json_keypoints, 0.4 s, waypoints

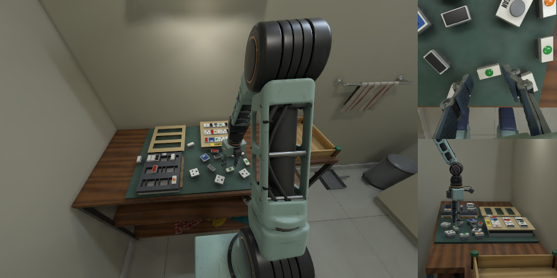R 429 -18 83, 0 0 -100, 27 -96 0, 57. Base. Camera 2 129 709, 71 -5 -70, -8 -100 0
{"arm": {"points": [429.4, -18.1, 203.4, 419.1, 18.8, 83.4, 439.6, -55.1, 83.4]}, "base": [0.0, 0.0, 0.000]}

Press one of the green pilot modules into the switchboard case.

{"arm": {"points": [429.3, -19.7, 195.4, 419.0, 16.9, 75.3, 439.4, -57.1, 75.6]}, "base": [-0.3, 0.2, 0.000]}
